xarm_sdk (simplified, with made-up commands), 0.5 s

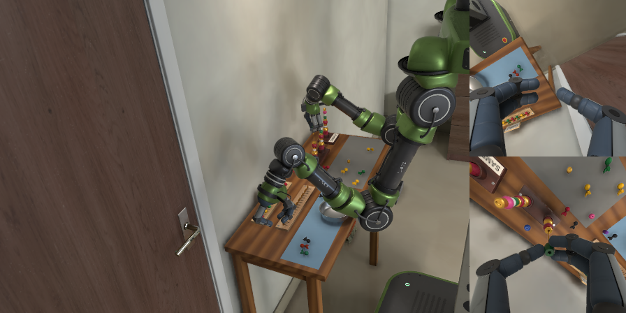R 599 -179 976, 0 0 -100, -77 63 0, 6, tips 0 -13 129, 12 10 131, -12 11 130. L 423 489 1030, -1 0 -100, 51 86 -1, 24, tips 0 21 130, 12 -20 131, -12 -20 131. Base. Camera -116 1335 1880, 52 -68 -51, -83 -53 -15
right.set_servo_cartesian([598.6, -179.4, 975.8, 179.8, 0.0, -129.4])
right.set_gripper_position(39)
right.move_thumb(0.0, -12.6, 128.8)
right.move_index(11.5, 10.1, 130.6)
right.move_middle(-11.5, 10.6, 130.5)
left.set_servo_cartesian([423.5, 488.5, 1030.0, -179.7, -0.3, 149.4])
left.set_gripper_position(163)
left.move_thumb(0.0, 21.2, 129.8)
left.move_index(11.5, -19.7, 130.9)
left.move_middle(-11.5, -20.4, 130.9)
base.move(0.0, 0.0, 0.0)

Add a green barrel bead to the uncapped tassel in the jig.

right.set_servo_cartesian([599.3, -180.7, 952.6, 179.8, 0.0, -129.3])
right.set_gripper_position(18)
right.move_thumb(0.0, -10.3, 127.9)
right.move_index(11.5, 8.3, 130.6)
right.move_middle(-11.5, 9.7, 129.8)
left.set_servo_cartesian([423.7, 488.7, 1029.8, -179.7, -0.3, 149.4])
left.move_thumb(0.0, 21.4, 129.9)
left.move_index(11.5, -19.5, 131.0)
left.move_middle(-11.5, -20.3, 131.0)
base.move(-0.2, 0.1, 0.0)
